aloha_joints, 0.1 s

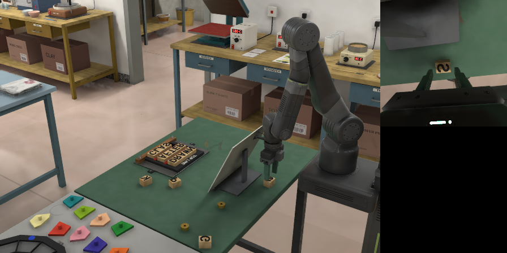R joints -51 36 129 0 15 54, 272 162 55, 0 0 -100, -4 -100 0, 54. Torso joints 533. Base. Camera -400 1598 1024, 54 -72 -43, -81 -59 -2
[-0.899, 0.633, 2.250, -0.003, 0.258, 0.936, 0.49, 0.533, 0.000, 0.000, 0.000]

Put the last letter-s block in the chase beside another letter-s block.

[-0.892, 0.635, 2.247, -0.003, 0.259, 0.929, 0.49, 0.533, 0.000, 0.000, 0.000]
